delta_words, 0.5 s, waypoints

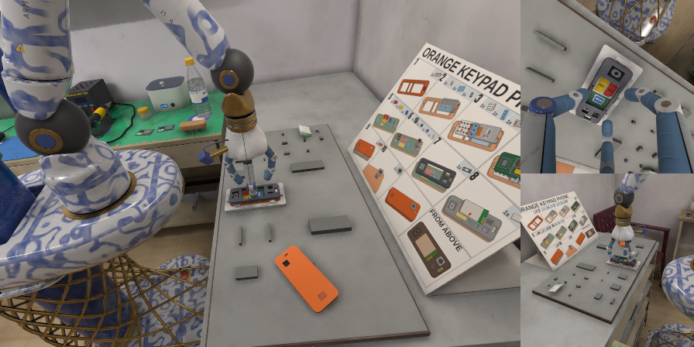R -66 395 457, 0 100 0, -6 0 100, 59, tips 0 -38 146, 32 18 147, -33 19 146. Base. Camera 453, -8 63 77, 99 12 0

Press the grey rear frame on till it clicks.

R right 2 near 11 ccw 4 open 41t500480500i519510500m482510500 B500500500
